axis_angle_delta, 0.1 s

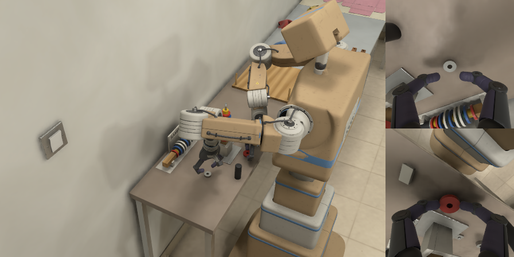R 257 -3 8, 12 7 -99, -50 86 0, 34, tips 0 -25 129, 0 25 130. L 357 184 33, 12 -7 -99, 50 87 0, 35, tips 0 26 130, 0 -25 131. Base. Camera -216 1265 1275, 39 -66 -64, -87 -49 -2

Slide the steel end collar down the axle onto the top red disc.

right position: 0.3 0.1 3.9; rotation: -0.02 0.03 1.00 1.8; gripper: 1.9; thumb: 0.0 0.2 -0.1; index: 0.0 -0.4 -0.1
left position: 0.0 0.0 0.0; rotation: -0.60 -0.07 -0.80 0.1; gripper: 3.5; thumb: 0.0 0.1 0.0; index: 0.0 0.0 0.0
base: 0.0 0.0 0.0
